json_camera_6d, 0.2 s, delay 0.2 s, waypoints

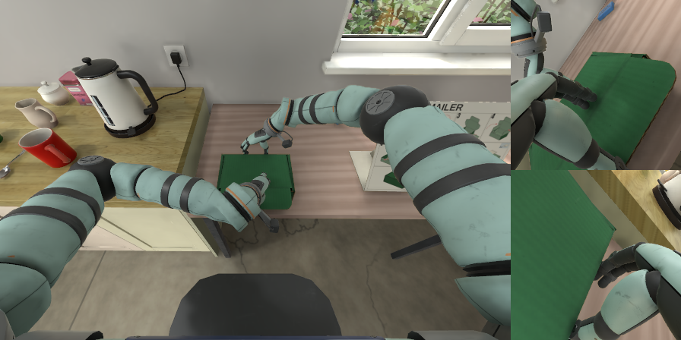R 1 -58 685, 0 60 80, -100 -6 4, 53, tips 13 6 105, 18 72 105, 4 72 105. L 17 77 546, 5 48 87, -34 83 -44, 81, tips 12 10 103, 18 -87 105, 3 -88 105. Base. Head 0 48. Camera 1403, 0 -60 -80
{"right": {"position": [0.001, -0.058, 0.685], "rotation": [-0.073, 0.800, -0.595, -0.997, -0.059, 0.043], "gripper": 0.053, "thumb": [0.013, 0.006, 0.105], "index": [0.018, 0.072, 0.105], "middle": [0.004, 0.072, 0.105]}, "left": {"position": [0.017, 0.077, 0.546], "rotation": [0.940, 0.276, -0.201, -0.338, 0.831, -0.441], "gripper": 0.081, "thumb": [0.012, 0.010, 0.103], "index": [0.018, -0.087, 0.105], "middle": [0.003, -0.088, 0.105]}, "base": [0.000, 0.000, 0.000], "head": [0.000, 0.846]}

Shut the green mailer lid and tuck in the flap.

{"right": {"position": [0.001, -0.058, 0.686], "rotation": [-0.073, 0.800, -0.595, -0.997, -0.061, 0.040], "gripper": 0.053, "thumb": [0.013, 0.006, 0.104], "index": [0.018, 0.072, 0.105], "middle": [0.004, 0.073, 0.105]}, "left": {"position": [0.017, 0.056, 0.543], "rotation": [0.940, 0.270, -0.209, -0.315, 0.921, -0.228], "gripper": 0.081, "thumb": [0.012, 0.009, 0.104], "index": [0.018, -0.088, 0.105], "middle": [0.003, -0.088, 0.105]}, "base": [0.000, 0.000, 0.000], "head": [-0.008, 0.844]}
